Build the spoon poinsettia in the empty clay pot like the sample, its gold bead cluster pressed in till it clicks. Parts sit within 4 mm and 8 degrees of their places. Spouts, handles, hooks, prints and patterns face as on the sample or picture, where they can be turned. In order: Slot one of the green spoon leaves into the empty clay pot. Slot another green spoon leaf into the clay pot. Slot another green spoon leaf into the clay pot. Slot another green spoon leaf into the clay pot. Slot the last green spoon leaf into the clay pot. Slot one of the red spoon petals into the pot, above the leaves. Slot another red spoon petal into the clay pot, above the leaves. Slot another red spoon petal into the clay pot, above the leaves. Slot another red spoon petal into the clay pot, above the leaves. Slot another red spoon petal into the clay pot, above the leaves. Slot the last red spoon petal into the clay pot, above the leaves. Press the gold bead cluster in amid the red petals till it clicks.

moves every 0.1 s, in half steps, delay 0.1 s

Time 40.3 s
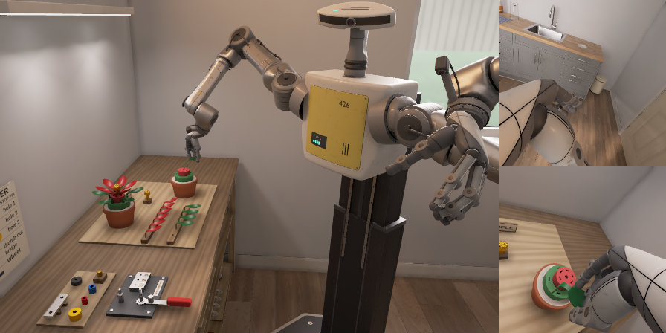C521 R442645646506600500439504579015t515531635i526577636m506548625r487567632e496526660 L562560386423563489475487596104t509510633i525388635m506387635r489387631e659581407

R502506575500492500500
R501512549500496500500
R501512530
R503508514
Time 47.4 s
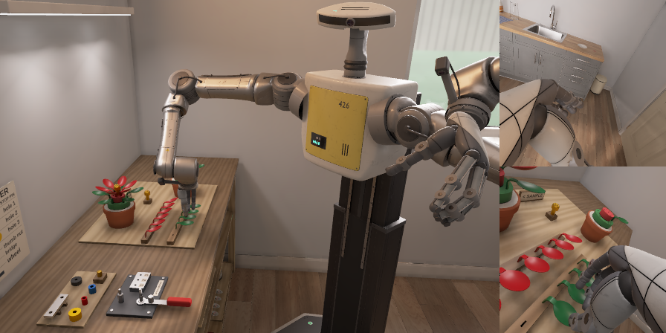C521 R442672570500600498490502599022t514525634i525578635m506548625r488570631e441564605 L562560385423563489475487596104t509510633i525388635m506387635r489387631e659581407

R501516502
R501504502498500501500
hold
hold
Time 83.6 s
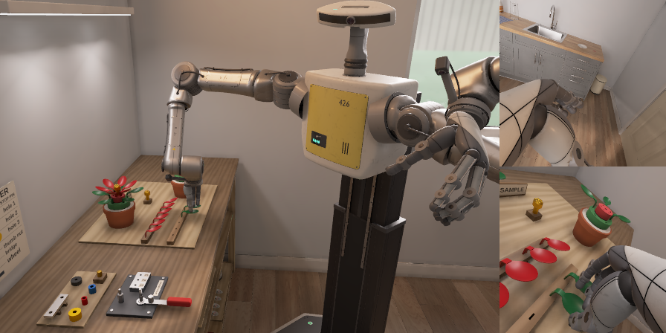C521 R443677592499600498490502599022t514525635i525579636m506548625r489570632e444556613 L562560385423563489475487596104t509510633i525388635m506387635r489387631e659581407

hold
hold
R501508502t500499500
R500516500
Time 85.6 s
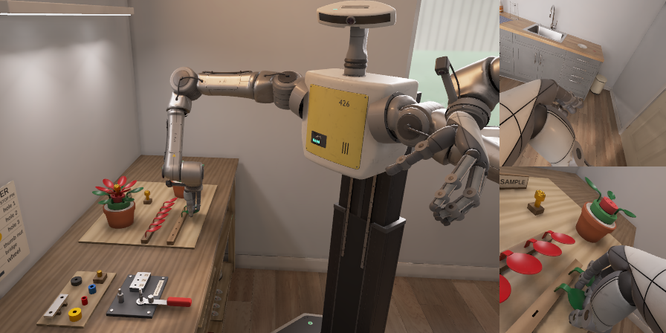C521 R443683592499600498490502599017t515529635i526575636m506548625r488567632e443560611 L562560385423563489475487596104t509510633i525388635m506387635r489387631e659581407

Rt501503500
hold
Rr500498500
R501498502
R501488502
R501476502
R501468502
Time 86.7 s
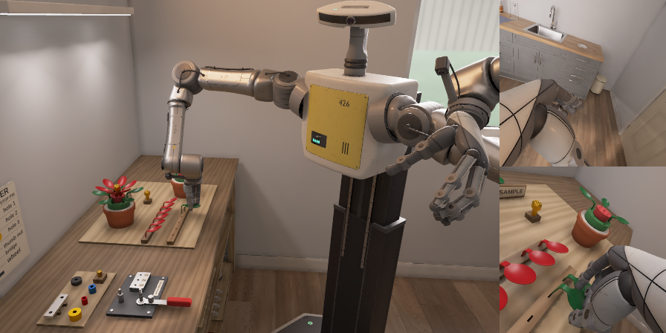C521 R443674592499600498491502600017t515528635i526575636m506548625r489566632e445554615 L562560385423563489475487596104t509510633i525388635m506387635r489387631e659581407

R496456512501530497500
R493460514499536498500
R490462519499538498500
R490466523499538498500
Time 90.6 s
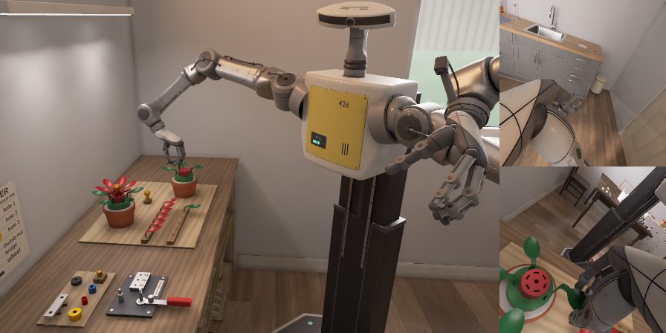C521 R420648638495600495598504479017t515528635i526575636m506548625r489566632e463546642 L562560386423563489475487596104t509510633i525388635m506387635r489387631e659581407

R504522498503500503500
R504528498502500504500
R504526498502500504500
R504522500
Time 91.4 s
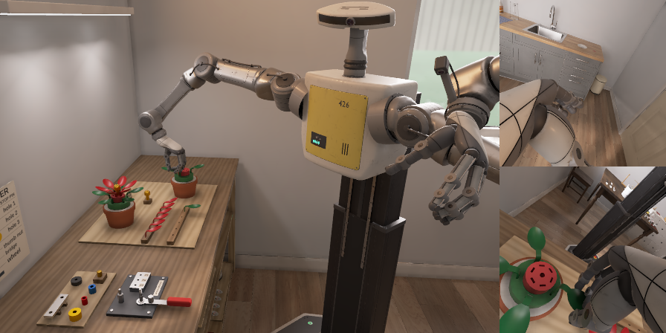C521 R420657638493600497598506479017t515528635i526575636m506548625r489566632e461550641 L562560386423563489475487596104t509510633i525388635m506387635r489387631e659581407

hold
hold
R503496501
hold
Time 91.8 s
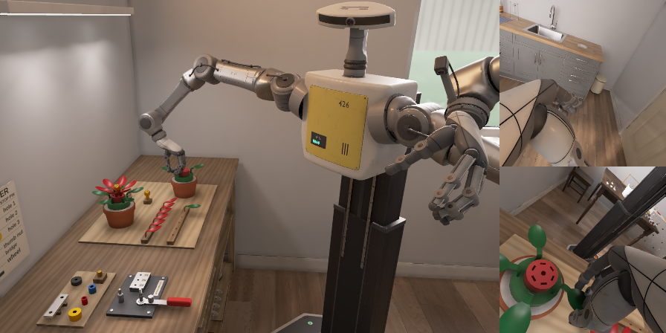C521 R420658638493600497598506479017t515528635i526575636m506548625r489566632e461550641 L562560386423563489475487596104t509510633i525388635m506387635r489387631e659581407

hold
R503502501
R503508501
R503512501
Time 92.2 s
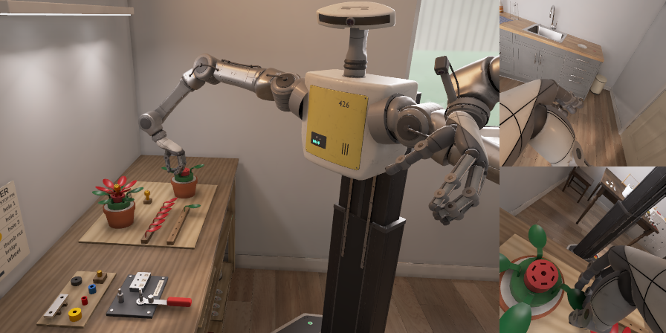C521 R420658638493600497598506479017t515528635i526575636m506548625r489566632e461551641 L562560386423563489475487596104t509510633i525388635m506387635r489387631e659581407

R502514499
R502512499
R503510501
hold
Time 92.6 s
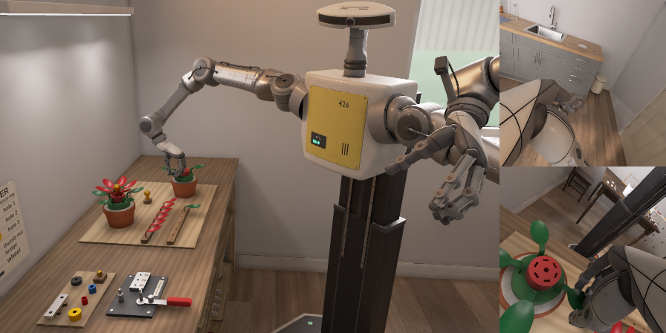C521 R420661638493600497598506479017t515528635i526575636m506548625r489566632e460553640 L562560386423563489475487596104t509510633i525388635m506387635r489387631e659581407

hold
hold
R502498499t499496500i500499500r500502500
Rt499497500i500499500
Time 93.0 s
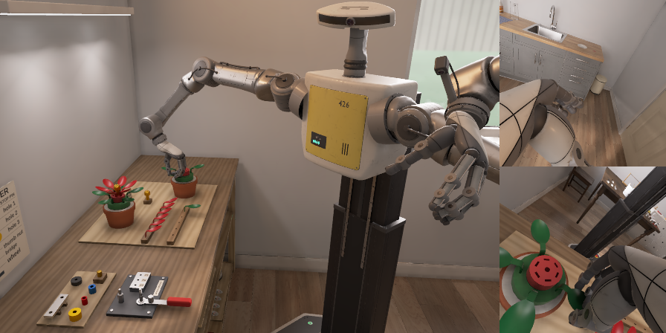C521 R420662638493600497598506479017t515528635i526575636m506548625r489566632e460553640 L562560386423563489475487596104t509510633i525388635m506387635r489387631e659581407

Rt500497500i499500500
Rt499497500i500501500r500502500
Rt499496500r500501500
Ri500502500r500501500
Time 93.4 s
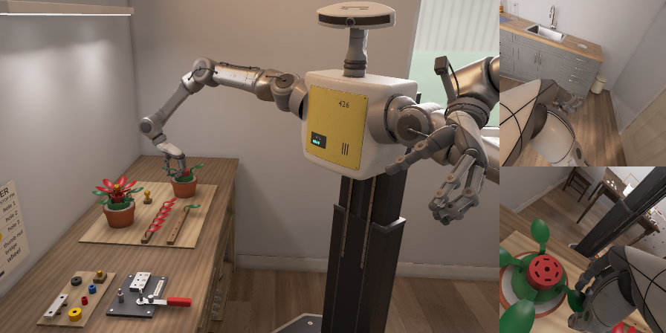C521 R420662638493600497598506479021t514524635i525575636m506548625r489568632e460553640 L562560386423563489475487596104t509510633i525388635m506387635r489387631e659581407

Rt500499499r500502500
Rt500501499i500502500
Rt500502499i500502500
Rt500502500
Rt500502500
hold
R503496501i500499499r500500499
R503486501
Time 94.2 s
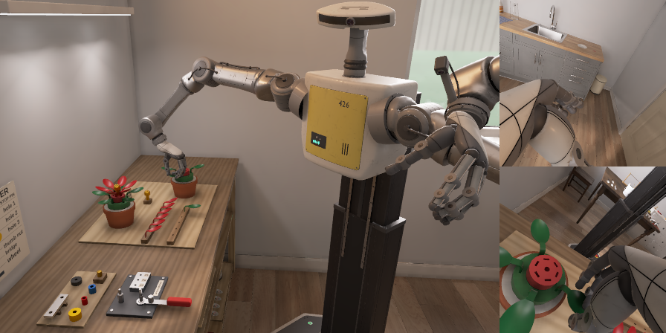C521 R420662638493600497598506479023t514524635i525579636m506548625r489570632e460553640 L562560386423563489475487596104t509510633i525388635m506387635r489387631e659581407

R502474499
R504468498500494500500
R507466495500486500500
R512474487500478500500
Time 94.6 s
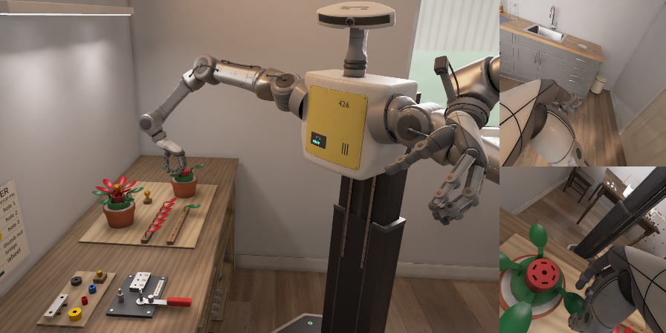C521 R420658638493600497598506481022t514525635i525577635m506548625r489570632e461550641 L562560386423563489475487596104t509510633i525388635m506387635r489387631e659581407

R517484478502470499500
R520490475501466497500
R522496469501462497500
R524500469502462499500
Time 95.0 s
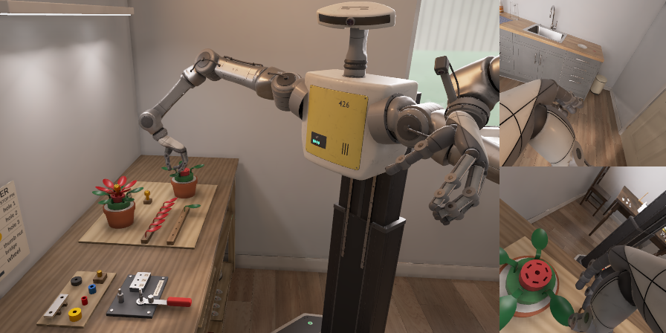C521 R423654634494600496600506501022t514525635i525577635m506548625r489570632e462546641 L562560386423563489475487596104t509510633i525388635m506387635r489387631e659581407

R524500469502462499500
R522500469500462500500
R525500471499462498500e493488488
R525502471501462497500e490494487
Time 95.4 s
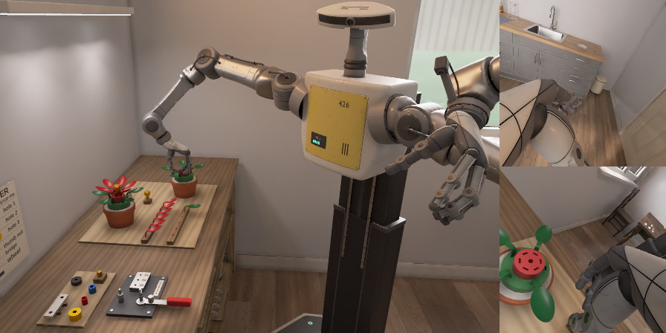C521 R428654627495600495595506530022t514525635i525577635m506548625r489570632e462544641 L562560386423563489475487596104t509510633i525388635m506387635r489387631e659581407

R522504469502462499500e491498489
R523506471502462499500e491498489
R522504469502462499500
R525506471502462499500
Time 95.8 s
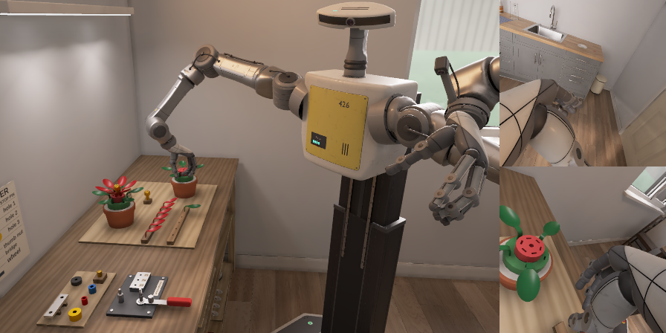C521 R432655621497600495583505556022t514525635i525577635m506548625r489570632e461543639 L562560386423563489475487596104t509510633i525388635m506387635r489387631e659581407

R523508471502462499500
R523510471500462500500
R521512472501462502500
R521516472503462501500
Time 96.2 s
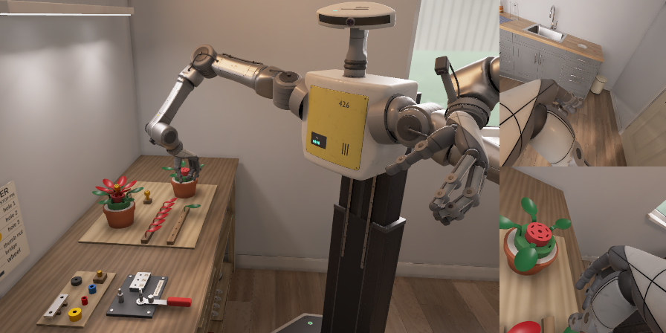C521 R437657614499600496563504577022t514525635i525577635m506548625r489570632e459543636 L562560386423563489475487596104t509510633i525388635m506387635r489387631e659581407

R520518475502462499500
R520520475500462500500
R519522477501464502500
R518526480503462501500e476508469
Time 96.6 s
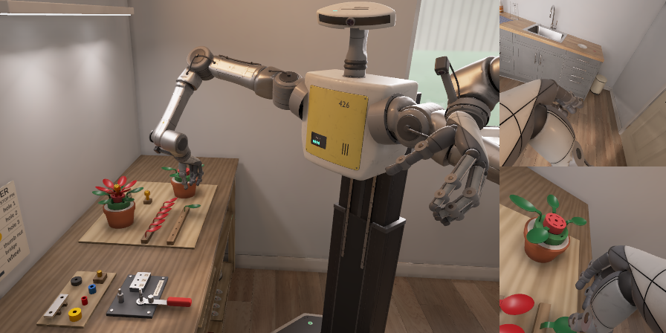C521 R441662608499600496539504592022t514525635i525577635m506548625r489570632e455544632 L562560386423563489475487596104t509510633i525388635m506387635r489387631e659581407

R515528483502462499500
R512530487500462500500
R511532489501464502500
R509532494501468502500
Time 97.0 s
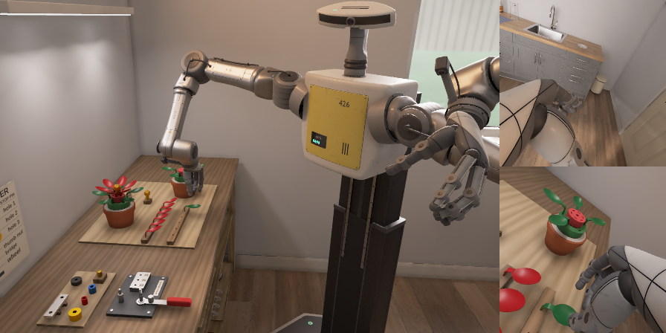C521 R443667605500600497515503599022t514525635i525577635m506548625r489570632e451547626 L562560385423563489475487596104t509510633i525388635m506387635r489387631e659581407

R505530496501474502500
R502528499501482502500
R503526501500492500500
R503516501
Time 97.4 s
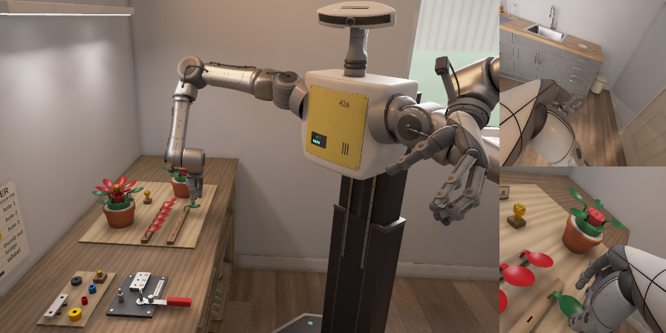C521 R444675603499600498491502600022t514525635i525577635m506548625r489570632e448552622 L562560386423563489475487596104t509510633i525388635m506387635r489387631e659581407

R501504502500500500500
hold
hold
hold
hold
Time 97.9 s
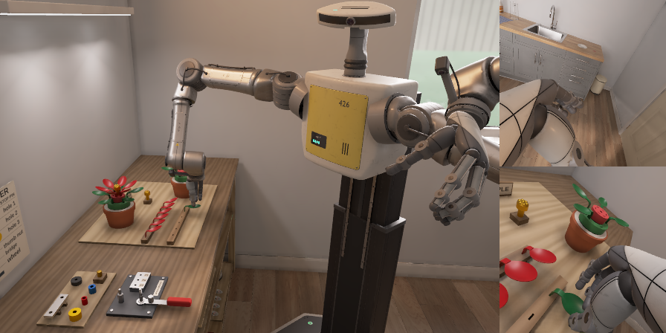C521 R444677603500600498491502600022t514525635i525577635m506548625r489570632e447553621 L562560386423563489475487596104t509510633i525388635m506387635r489387631e659581407

hold
hold
R501500502
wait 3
R501508502
R500516500
R500518500
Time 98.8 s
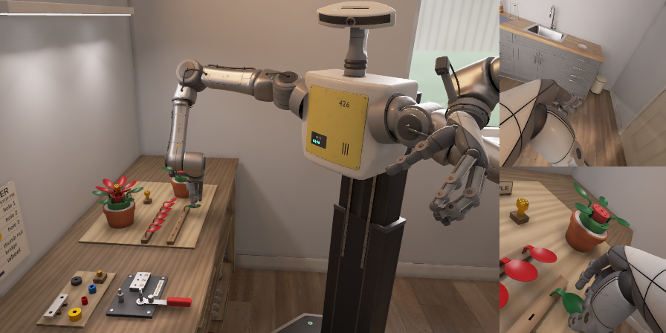C521 R444678603500600498491502600022t514525635i525577635m506548625r489570632e447554620 L562560386423563489475487596104t509510633i525388635m506387635r489387631e659581407

R500516500
R501514502
R503512501
R503506501
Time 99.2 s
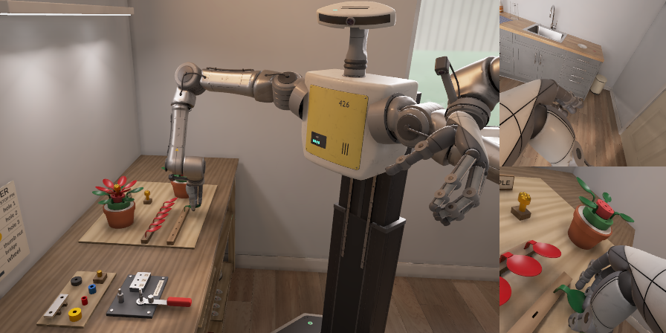C521 R444682603500600498491502600022t514525635i525577635m506548625r489570632e446557618 L562560385423563489475487596104t509510633i525388635m506387635r489387631e659581407

hold
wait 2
Rt500503500i500498500r500498500
hold
Rt500503500
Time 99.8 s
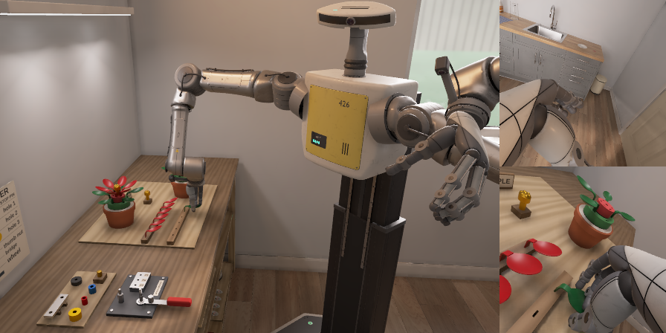C521 R444682603500600498491502600021t514525635i525577635m506548625r489570632e446558618 L562560386423563489475487596104t509510633i525388635m506387635r489387631e659581407

Rt500503500i500498500r500498500
Rt500503500
Ri501498500r500498500
hold
Rt500503500
Rr499498500
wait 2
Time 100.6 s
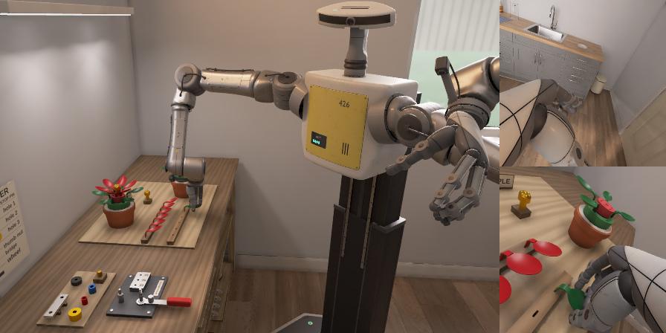C521 R444682603500600498491502600017t515528635i526575636m506548625r488567632e446558618 L562560386423563489475487596104t509510633i525388635m506387635r489387631e659581407

R501488502e499488498
R501476502
R503470501
R503466501
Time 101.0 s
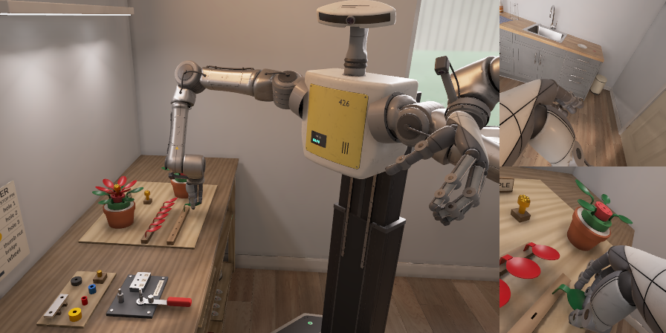C521 R444679603500600498490502600017t515528635i526575636m506548625r488566632e446555619 L562560386423563489475487596104t509510633i525388635m506387635r489387631e659581407

R501456502
R502446504500504500500
R499434513500516500500
R497426525501526497500
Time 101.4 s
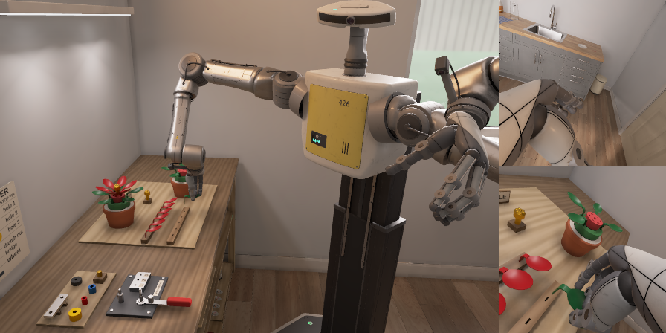C521 R444671603500600497492503600017t515529635i526575636m506548625r488566632e449549623 L562560386423563489475487596104t509510633i525388635m506387635r489387631e659581407

R497426540500532496500
R495432556498534496500
R493442574498536496500
R492454585498536496500
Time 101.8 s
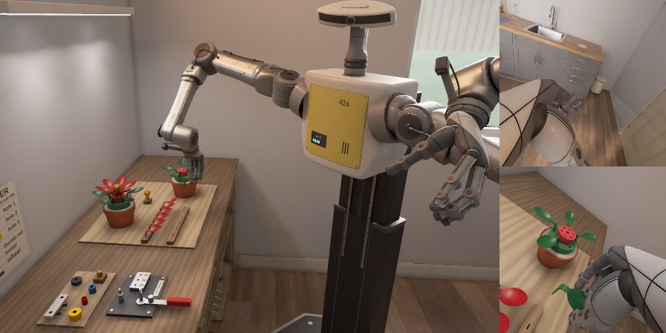C521 R443654613501600497517503599017t515529635i526575636m506548625r488566632e459540636 L562560386423563489475487596104t509510633i525388635m506387635r489387631e659581407

R490468593497536497500
R489480595497536497500
R492490585499532498500
R492494570499524498500
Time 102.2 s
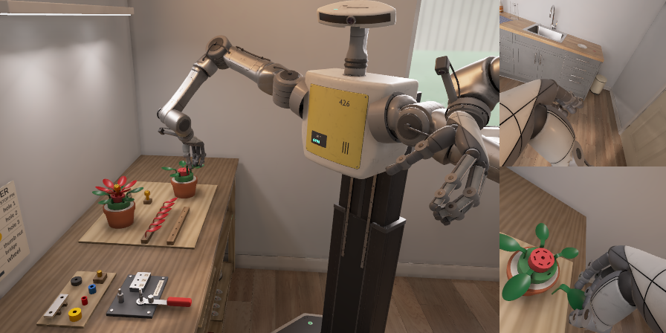C521 R441648633503600494542504591017t515529635i526576636m506548625r488566632e472535648 L562560386423563489475487596104t509510633i525388635m506387635r489387631e659581407

R495498552500514500500
R498498533500506500500
R500498517
hold
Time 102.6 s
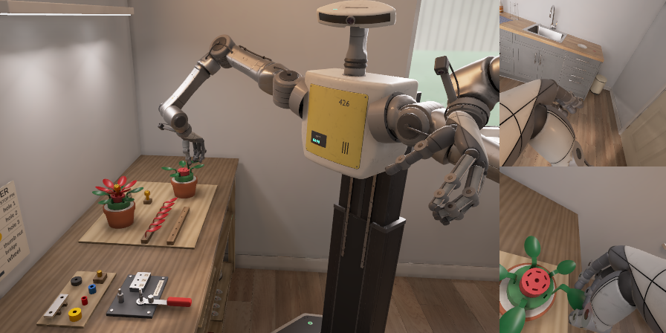C521 R440648642503600493551504586017t515529635i526576636m506548625r488566632e476534651 L562560386423563489475487596104t509510633i525388635m506387635r489387631e659581407

R503498501503500501500
hold
R502498499500500500500
hold
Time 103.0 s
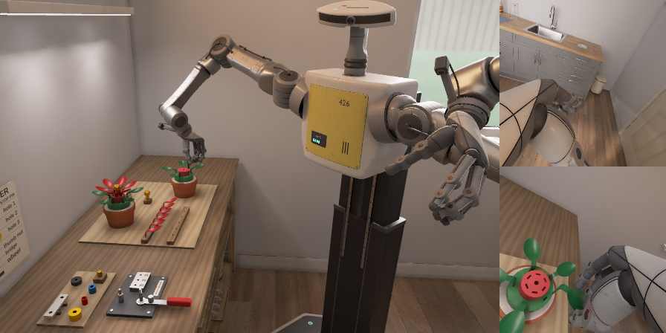C521 R440648643503600494551503586017t515529635i526576636m506548625r488566632e476534651 L562560386423563489475487596104t509510633i525388635m506387635r489387631e659581407

hold
R504512500498502505500
R507522501497502508500
R505528502499500507500
R503526501498500505500
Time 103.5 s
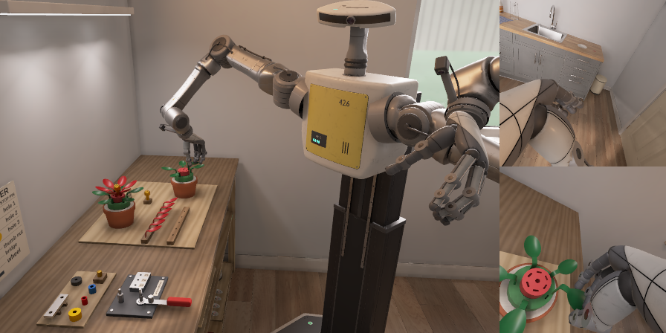C521 R440650643500600493551506586017t515529635i526576636m506548625r488566632e476535651 L562560386423563489475487596104t509510633i525388635m506387635r489387631e659581407

R503524501
R503518501
R503514501
R503512501
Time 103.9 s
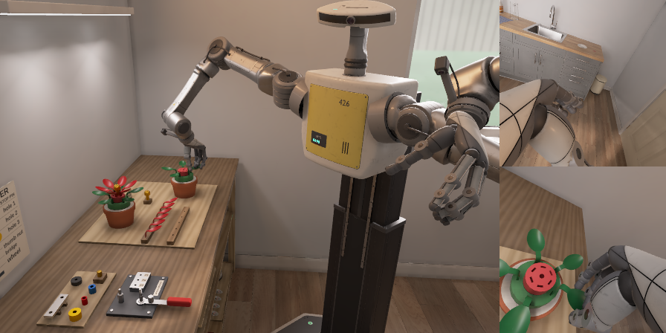C521 R440656643498600492551508586017t515529635i526576636m506548625r488566632e473536649 L562560386423563489475487596104t509510633i525388635m506387635r489387631e659581407

hold
hold
hold
R503504501
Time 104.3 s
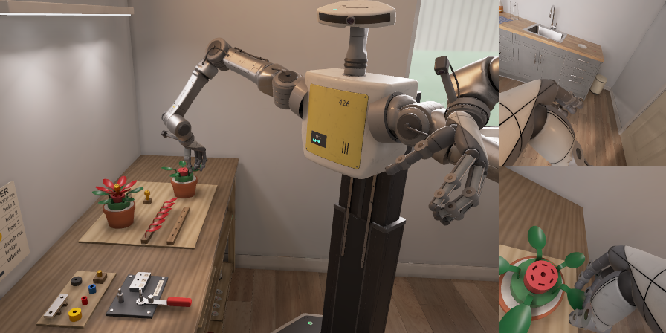C521 R440658643498600492551508585017t515529635i526576636m506548625r488566632e472537649 L562560386423563489475487596104t509510633i525388635m506387635r489387631e659581407

R503510501
R501512502
R500512500
R502512499
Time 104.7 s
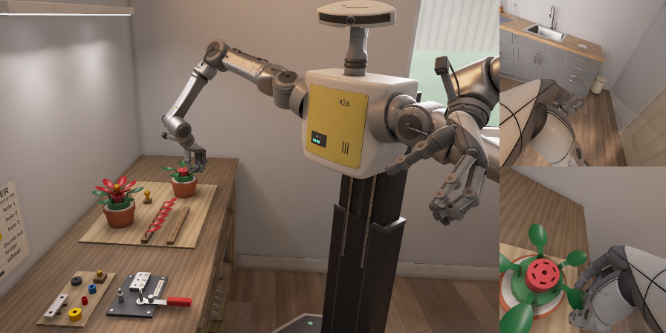C521 R440660643498600492551508586017t515529635i526576636m506548625r488566632e471538648 L562560386423563489475487596104t509510633i525388635m506387635r489387631e659581407

R503510501
hold
hold
hold
Rt499496500i500502500r500502500
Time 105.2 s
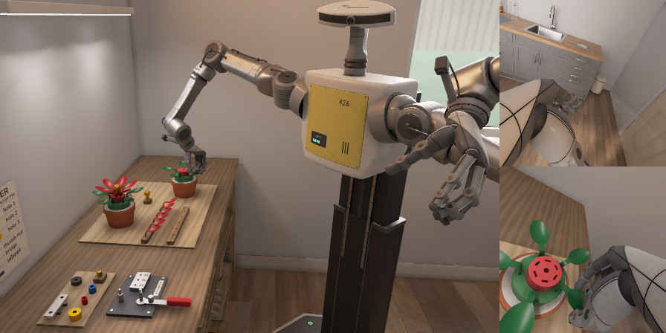C521 R440662643498600492551508586017t515529635i526575636m506548625r488566632e469539647 L562560386423563489475487596104t509510633i525388635m506387635r489387631e659581407

R502500499t499497500
Rt500497500i500502500
Rt500497500r500502500
Ri499500500r501502500
hold
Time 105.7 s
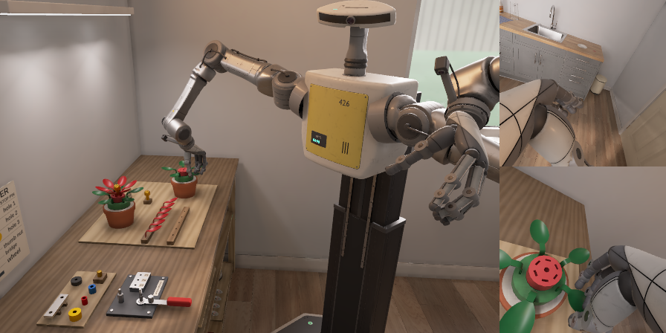C521 R440662643498600492551508586022t514525635i526578636m506548625r488568632e469539647 L562560386423563489475487596104t509510633i525388635m506387635r489387631e659581407

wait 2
Rt500501499
Ri499500500
hold
Rt500501500
R503496501t500501500r500500499
R503486501
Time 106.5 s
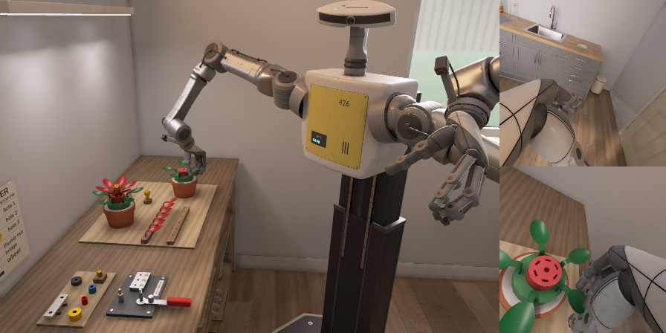C521 R440662643498600492551508586022t514525634i525578636m506548625r489570632e469539647 L562560386423563489475487596104t509510633i525388635m506387635r489387631e659581407

R502476499
R500468496
R498468490500498500500
R492474471499494498500
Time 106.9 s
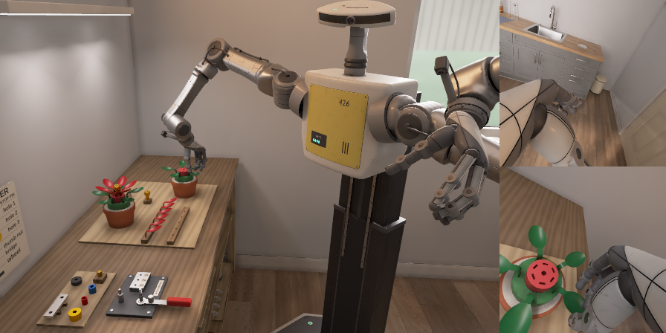C521 R440657642498600492551508586022t514525634i525578636m506548625r489570631e472537649 L562560386423563489475487596104t509510633i525388635m506387635r489387631e659581407

R487484447498490496500
R481492426498486494500
R474498409497482493500
R472500399496480491500
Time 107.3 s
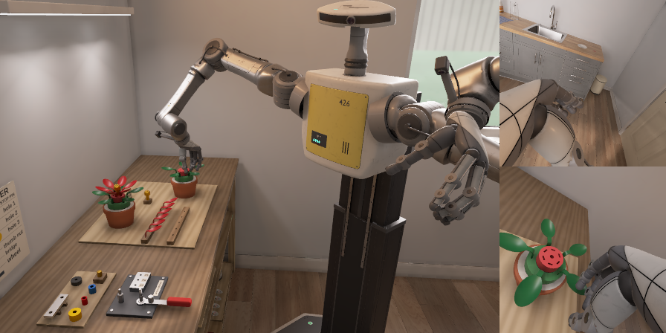C521 R437654629502600491544507590022t514525634i525578636m506548625r489570631e469537646 L562560386423563489475487596104t509510633i525388635m506387635r489387631e659581407

R472502395496478491500
R472502395497478493500
R472504395497478493500
R472506395496478491500e446522420
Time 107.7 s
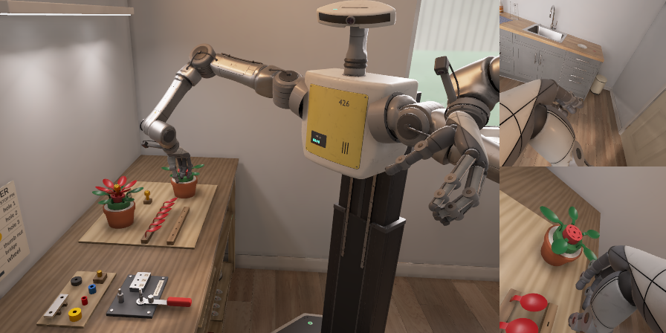C521 R430654607510599490529507595022t514525634i525578636m506548625r489570631e458542635 L562560386423563489475487596104t509510633i525388635m506387635r489387631e659581407

R472508395496480491500
R470510395497480493500
R470514395497478493500
R473520397499478492500
